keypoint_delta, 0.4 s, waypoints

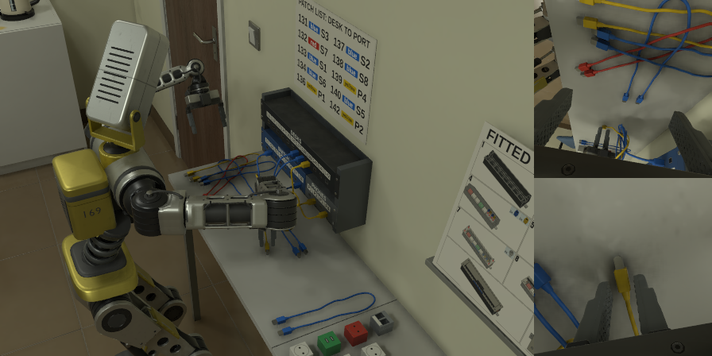R -5 1214 1396, 0 100 1, -100 0 -9, 24. L -206 1059 1827, 23 85 -48, 90 0 43, 100. Base. Camera 1245, 0 57 82, 100 0 0

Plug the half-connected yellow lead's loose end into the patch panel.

R499513500 L500500500499501499499501499 B500500500
